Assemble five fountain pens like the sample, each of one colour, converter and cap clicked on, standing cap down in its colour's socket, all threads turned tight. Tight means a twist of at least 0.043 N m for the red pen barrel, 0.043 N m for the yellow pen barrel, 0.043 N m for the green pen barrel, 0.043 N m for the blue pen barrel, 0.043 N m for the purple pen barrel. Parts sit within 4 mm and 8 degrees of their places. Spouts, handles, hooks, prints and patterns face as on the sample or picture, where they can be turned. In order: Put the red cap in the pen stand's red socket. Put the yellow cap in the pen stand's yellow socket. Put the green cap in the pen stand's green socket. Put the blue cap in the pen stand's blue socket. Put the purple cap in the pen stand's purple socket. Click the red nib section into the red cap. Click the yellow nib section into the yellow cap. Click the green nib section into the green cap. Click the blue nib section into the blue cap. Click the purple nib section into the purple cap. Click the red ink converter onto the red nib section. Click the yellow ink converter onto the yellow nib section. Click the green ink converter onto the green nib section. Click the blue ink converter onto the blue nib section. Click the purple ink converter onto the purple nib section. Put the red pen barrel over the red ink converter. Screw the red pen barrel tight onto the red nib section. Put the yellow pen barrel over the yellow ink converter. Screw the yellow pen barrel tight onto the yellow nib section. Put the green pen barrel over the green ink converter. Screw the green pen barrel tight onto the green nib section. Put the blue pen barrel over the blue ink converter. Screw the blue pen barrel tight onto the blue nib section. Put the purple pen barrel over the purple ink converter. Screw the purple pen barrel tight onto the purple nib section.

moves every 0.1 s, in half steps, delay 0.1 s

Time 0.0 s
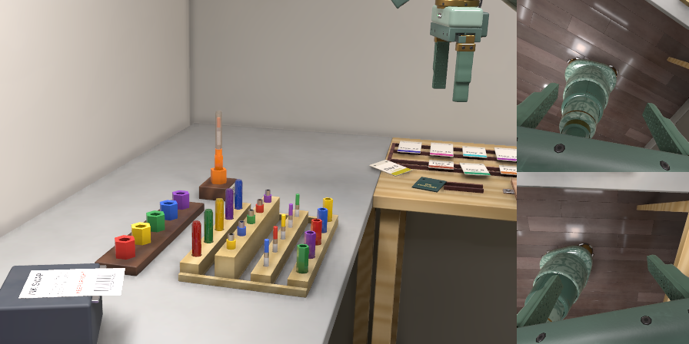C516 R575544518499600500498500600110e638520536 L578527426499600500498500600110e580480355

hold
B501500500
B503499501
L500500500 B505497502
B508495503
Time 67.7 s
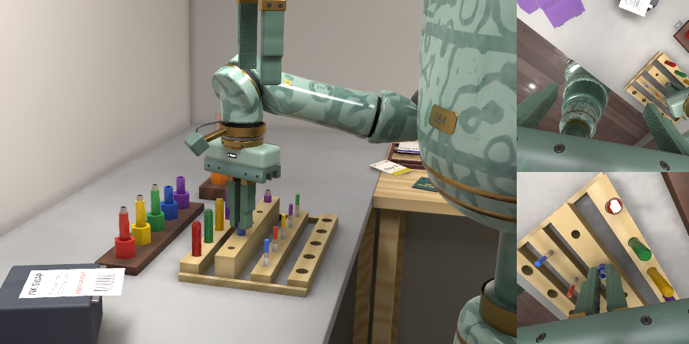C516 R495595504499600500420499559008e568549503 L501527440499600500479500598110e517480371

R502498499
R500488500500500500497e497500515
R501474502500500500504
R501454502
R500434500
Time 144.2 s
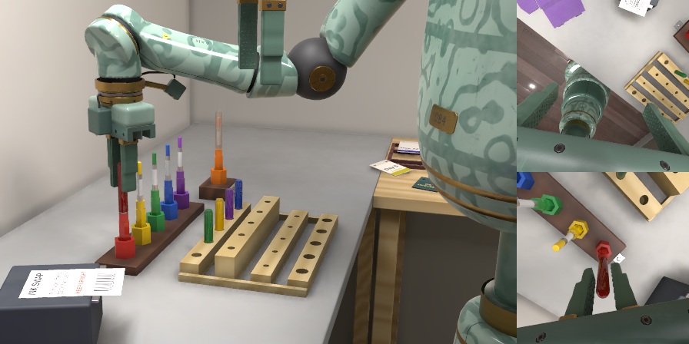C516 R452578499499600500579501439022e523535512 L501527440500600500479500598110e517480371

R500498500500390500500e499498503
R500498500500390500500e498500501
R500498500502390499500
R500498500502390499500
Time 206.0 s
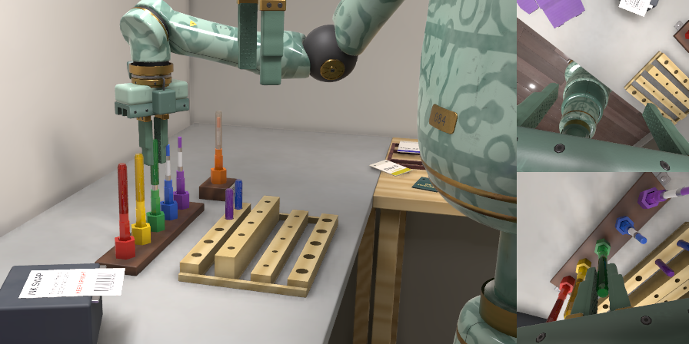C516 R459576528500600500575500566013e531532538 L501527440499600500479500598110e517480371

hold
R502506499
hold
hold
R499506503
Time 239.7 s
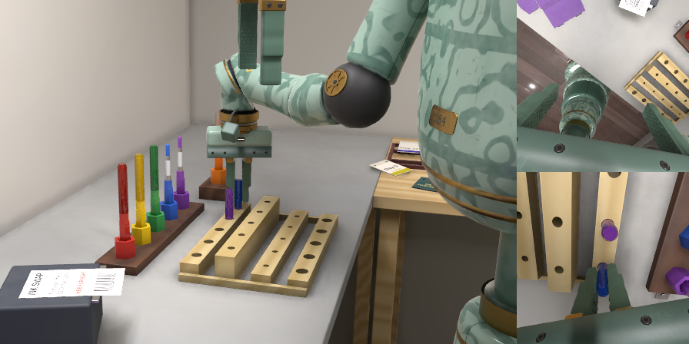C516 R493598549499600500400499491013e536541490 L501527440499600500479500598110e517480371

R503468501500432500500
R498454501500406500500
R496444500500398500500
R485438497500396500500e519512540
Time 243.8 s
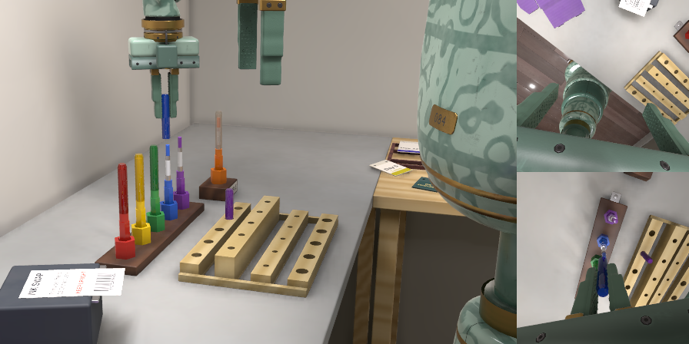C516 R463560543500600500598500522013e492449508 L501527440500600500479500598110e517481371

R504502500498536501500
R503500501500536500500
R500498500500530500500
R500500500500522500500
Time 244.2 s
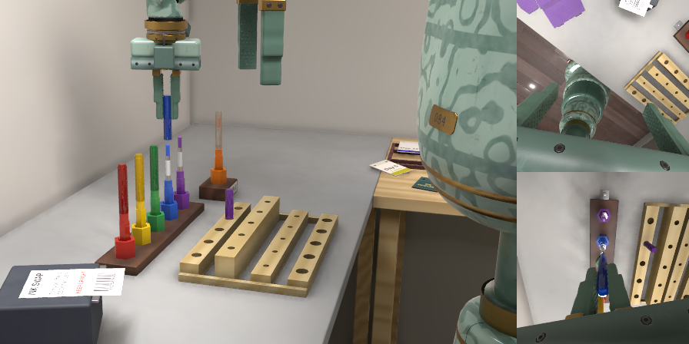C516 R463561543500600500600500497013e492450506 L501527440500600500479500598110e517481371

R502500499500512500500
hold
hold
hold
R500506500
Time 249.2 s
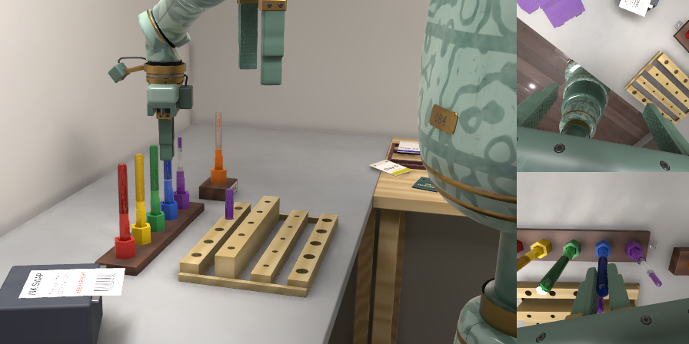C516 R463578543500600500520500598013e496495485 L501527440499600500479500598110e517481371

R501506502498606501500
R501506502501604502500
R500506500500592500500
R500506500500572500500e502504499
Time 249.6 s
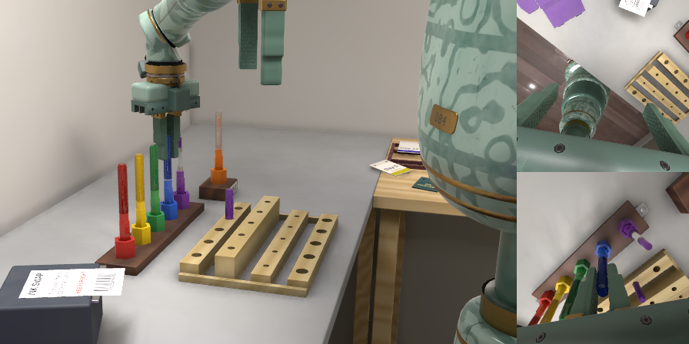C516 R463578543499600500577500564013e497496485 L501527440499600500479500598110e517481371

R500506500500542500500
hold
hold
hold
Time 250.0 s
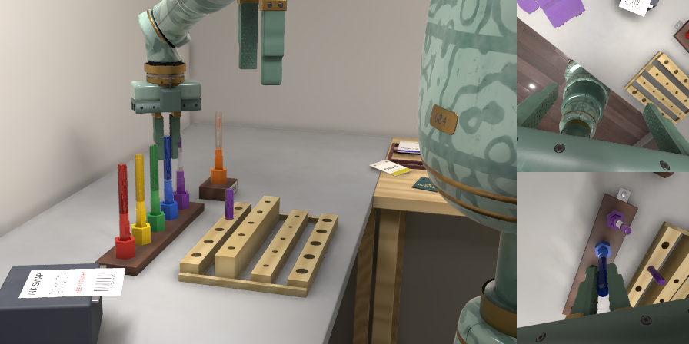C516 R463578543500600500594500534013e497496485 L501527440499600500479500598110e517481371

R502506499500500500510
R500506500500500500509
hold
hold
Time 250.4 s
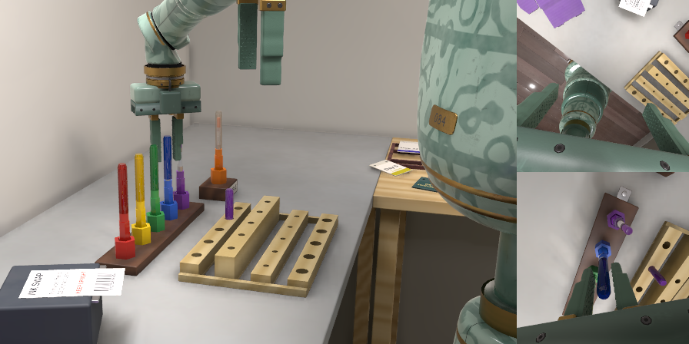C516 R462579543500600500594500534022e497497486 L501527440500600500479500598110e517481371

R503496501501492502500
R503494501501476502500
R502494499500450500500
R499496498500418500500
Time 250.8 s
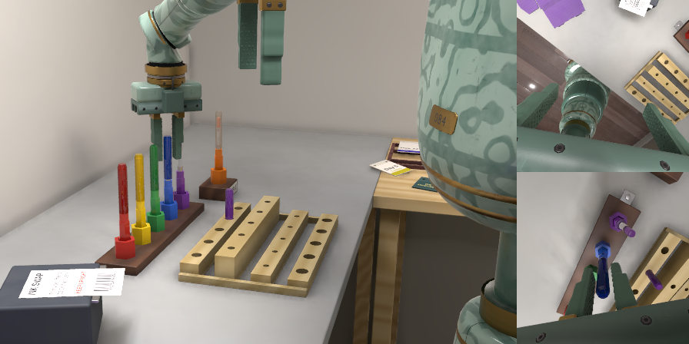C516 R463578543499600500586500552022e497496485 L501527440499600500479500598110e517481371

R500498500500398500500
R500498500500392500500e494486506
R500498500500390500500
R502500499500390500500
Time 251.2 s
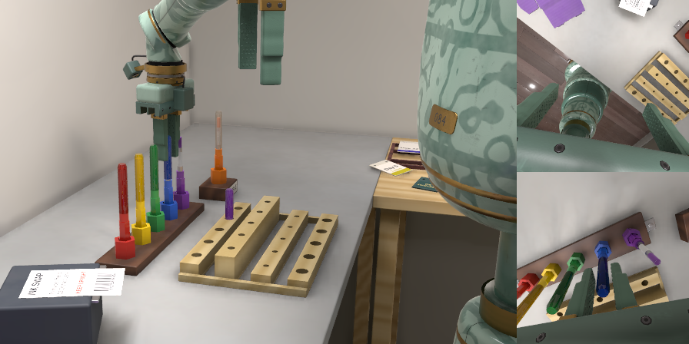C516 R463578543499600500525500597022e496494486 L501527440499600500479500598110e517480371

R502500499500390500500
R500498500500390500500e495488503
R499498498500390500500
R502500499500390500500
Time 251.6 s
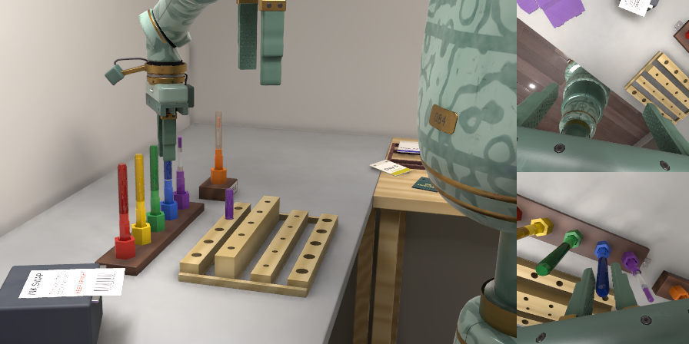C516 R463578543499600500455500589022e495493486 L501527440500600500479500598110e517481371

R502498499500390500500e496490505
R502498499502390499500
R502500499502390499500e495486503
R502500499500392500500
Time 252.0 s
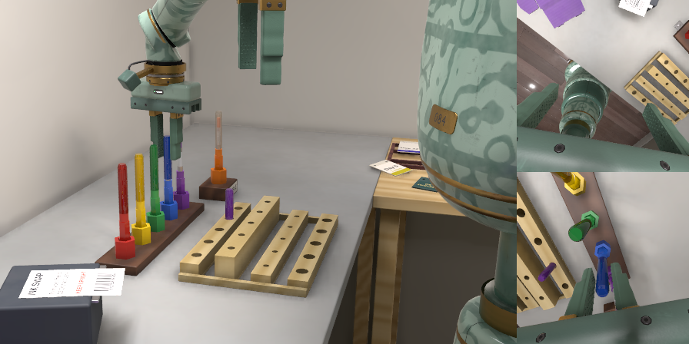C516 R463578543500600500404500528022e494490486 L501527440499600500479500598110e517481371

R501498502500392500500
R503500501500390500500
R502500499500390500500
R502498499500390500500e495482508
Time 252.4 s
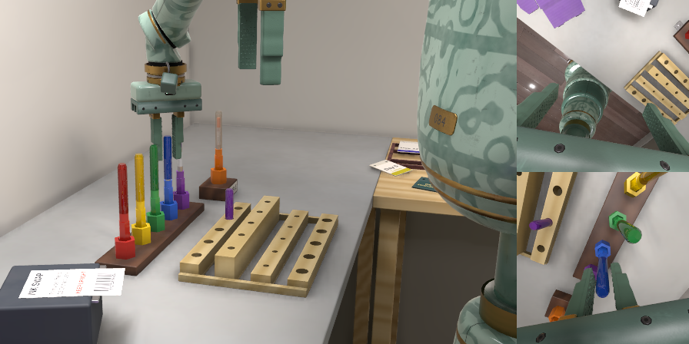C516 R463578543500600500419500442022e493488488 L501527440499600500479500598110e517481371

R503498501500390500500
R501498502500390500500
R501500502500390500500
R500500500500390500500
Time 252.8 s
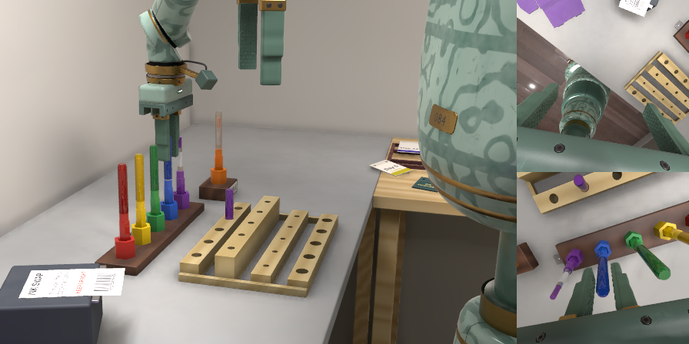C516 R463578543500600500487500401022e492484489 L501527440500600500479500598110e517481371

R502498499500390500500
R500498500500390500500e493478516
R501498502500390500500
R501500502500390500500
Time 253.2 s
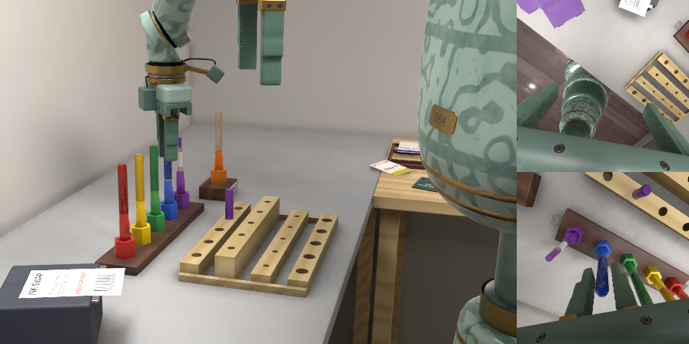C516 R463578543499600500563501422022e491480492 L501527440500600500479500598110e517481371

R503500501500400500500
R500498500500414500500
R500498500499440498500
R500498500499472498500
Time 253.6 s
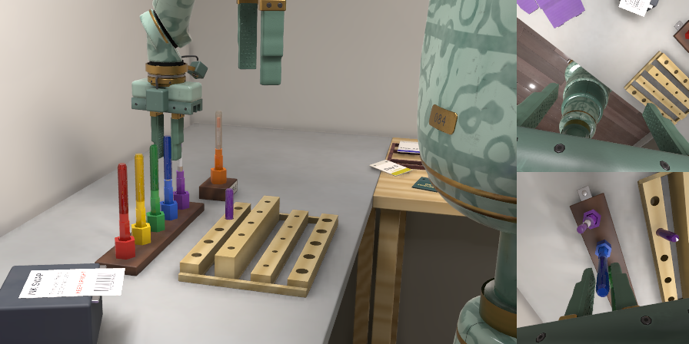C516 R463578543499600500597501474022e491478494 L501527440499600500479500598110e517481371

hold
R502500499
hold
R502500499500500500488
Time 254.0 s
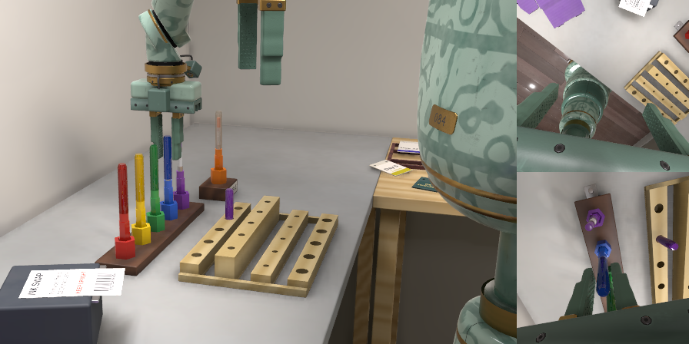C516 R463578543500600500597500477022e490477494 L501527440499600500479500598110e517481371

R500498500
hold
R501498502501502502496
hold
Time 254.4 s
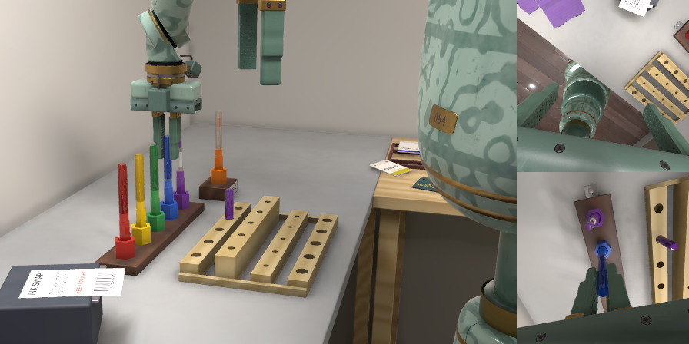C516 R463578543500600500597500477013e490477494 L501527440500600500479500598110e517481371

R500500500500500500500
R500500500500508500500
R500500500500524500500
R502498499500550500500
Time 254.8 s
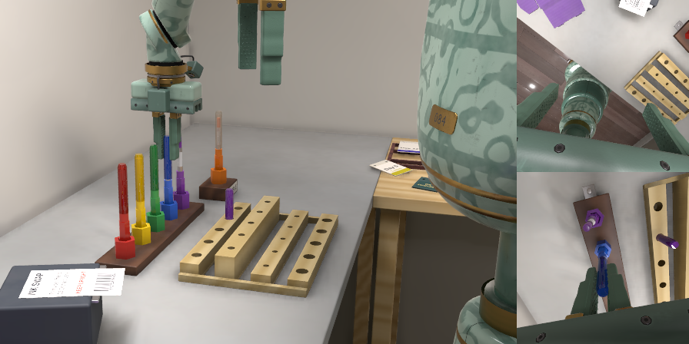C516 R463578543499600500596500472013e491478494 L501527440499600500479500598110e517481371

R502500499500580500500
R502502499500602500500
R502502499500608500500
R502502499500610500500e504514491
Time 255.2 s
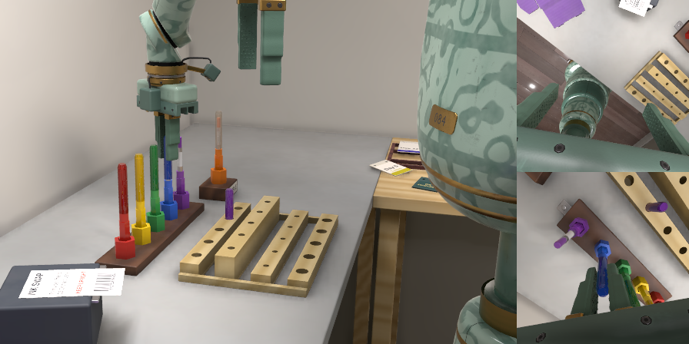C516 R463578543499600500554500416013e492482491 L501527440499600500479500598110e517481371

R502502499500610500500
R502504499500610500500
R502504499500610500500
R502506499500610500500
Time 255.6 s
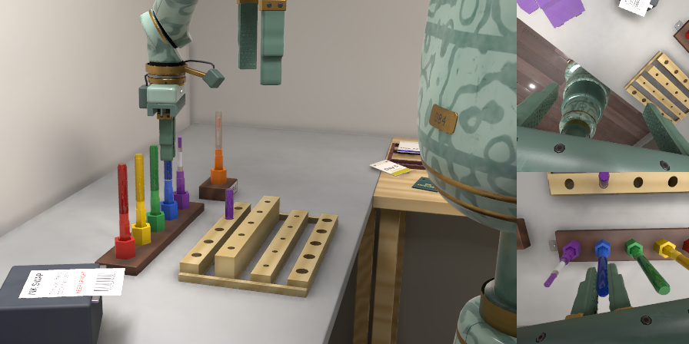C516 R463578543499600500475500403013e492485489 L501527440499600500479500598110e517481371

R502506499499610498500
R499506498499610498500e503514498
R499506498500610500500
R501506497500608500500
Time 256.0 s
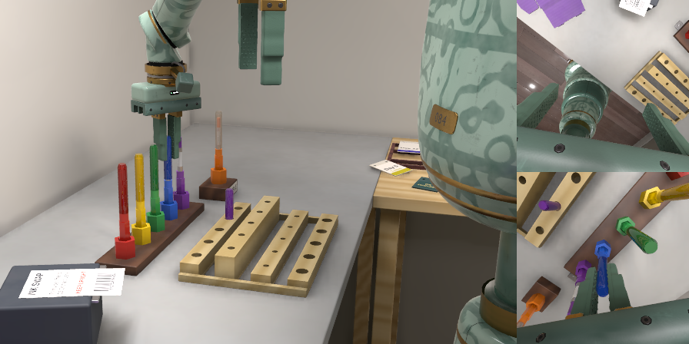C516 R463578543499600500413500451013e493488488 L501527440499600500479500598110e517481371

R499506498498610501500
R499506498498610501500
R499506498500610500500e503510498
R499506498500610500500
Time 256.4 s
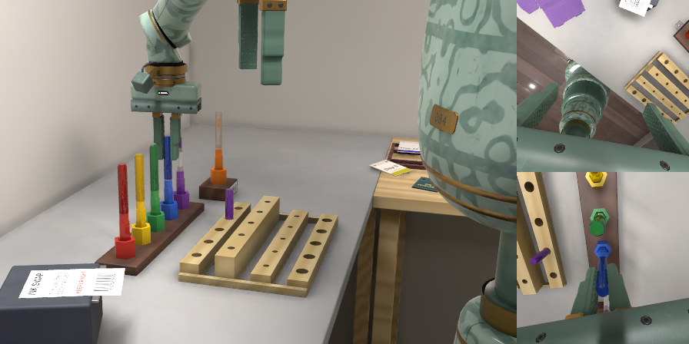C516 R463578543500600501405499530013e494490487 L501527440499600500479500598110e517481371

R499506498498610501500
R500506500498610501500
R500506500498610501500
R500506500500608500500e503510501
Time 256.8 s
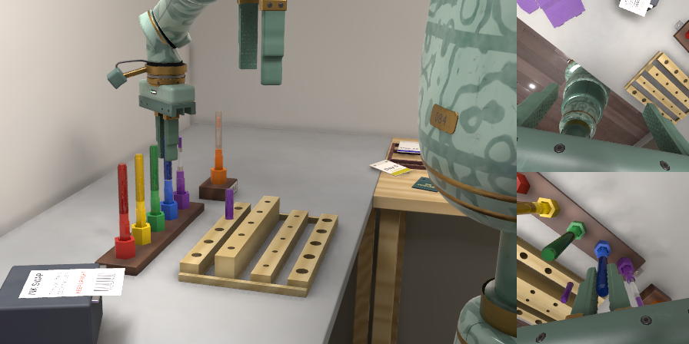C516 R463578543499600500457500590013e495493486 L501527440499600500479500598110e517481371

R500506500500608500500
R500506500500610500500
R500506500500610500500
R500506500500610500500e503508501
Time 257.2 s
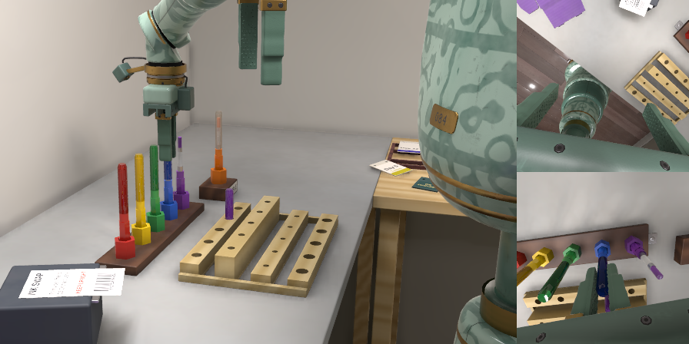C516 R463578543500600500526500597013e496494486 L501527440499600500479500598110e517481371

R500506500501610502500
R500506500501602502500
R500506500498586501500
R501506502498560501500
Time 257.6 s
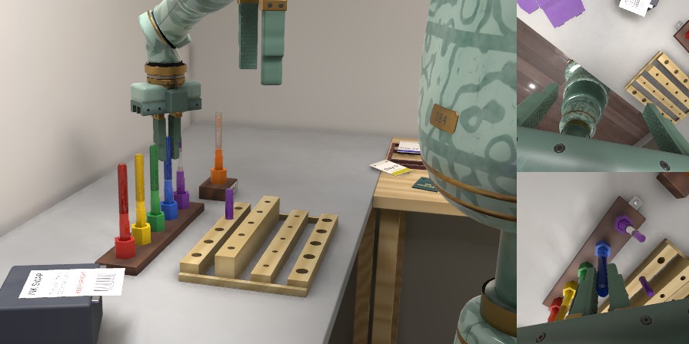C516 R463578543500600500589500546013e497496485 L501527440499600500479500598110e517481371

R501506502500528500500
R500506500
hold
hold
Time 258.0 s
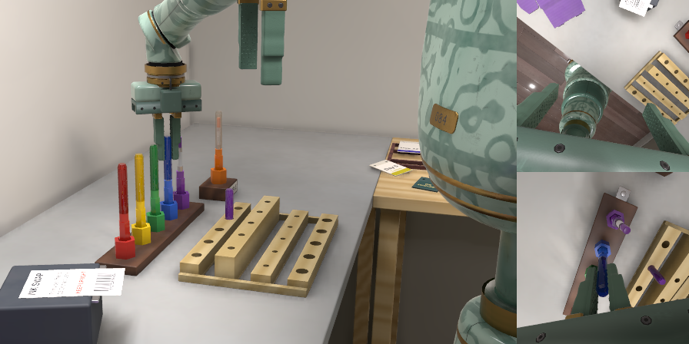C516 R463578543500600500594500534013e497497485 L501527440499600500479500598110e517481371

R500506500500498500510
R500506500500498500509
hold
R501498502
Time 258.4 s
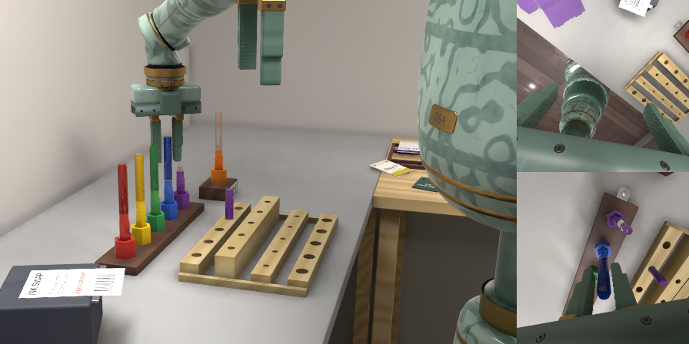C516 R463579543500600500594500534022e497497485 L501527440500600500479500598110e517481371

R503494501501492502500
R500492500501476502500
R500492500500450500500e495484499
R500496500500418500500
